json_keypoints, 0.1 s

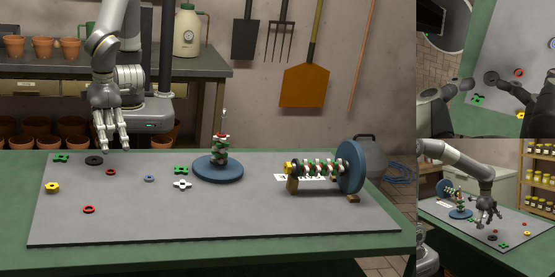R 450 -73 90, -1 1 -100, 95 31 -1, 40, tips 0 -33 157, 30 125 157, 0 31 160, -30 125 157. Base. Camera 1807 -28 713, -89 19 -41, 16 98 9
{"arm": {"points": [451.7, -73.5, 209.5, 421.6, -82.0, 89.8, 478.7, -63.2, 89.2], "thumb": [0.0, -32.7, 157.4], "index": [30.3, 124.6, 157.1], "middle": [0.0, 30.7, 160.1], "ring": [-30.3, 124.6, 157.2]}, "base": [0.0, 0.0, 0.000]}

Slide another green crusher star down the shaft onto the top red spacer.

{"arm": {"points": [456.4, -108.2, 202.6, 426.0, -113.2, 82.8, 485.5, -103.4, 82.4], "thumb": [0.0, -32.9, 157.5], "index": [30.3, 124.3, 157.5], "middle": [0.0, 30.7, 159.4], "ring": [-30.3, 124.3, 157.2]}, "base": [-0.2, 0.0, 0.000]}
